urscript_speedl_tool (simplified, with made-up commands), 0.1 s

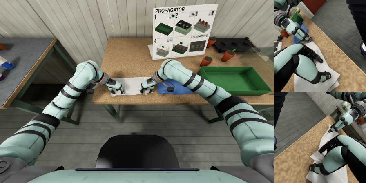R 54 482 269, 0 100 -3, -100 0 -2, 20, tips 13 17 105, 13 63 105, 6 37 60. L -117 482 263, 0 100 -3, -100 0 -2, 18, tips 13 -18 104, 13 -60 105, 5 -36 59. Base. Head 0 50. Camera 496, 0 87 49, 100 0 0

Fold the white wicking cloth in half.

right: speedl(in_tool([-0.006, -0.016, -0.005, 0.00, 0.00, 0.00]), a=5)
right: rq_move(164)
right: set_thumb([0.000, 0.000, 0.000])
right: set_index([-0.003, 0.013, -0.007])
right: set_middle([0.000, 0.000, 0.000])
left: speedl(in_tool([0.002, 0.021, 0.008, 0.00, 0.00, 0.00]), a=5)
left: rq_move(142)
left: set_thumb([-0.001, 0.022, 0.004])
left: set_index([0.007, -0.020, 0.004])
left: set_middle([0.000, 0.000, 0.014])
set_base([0.000, 0.000, 0.00])
set_head([0.00, 0.00])
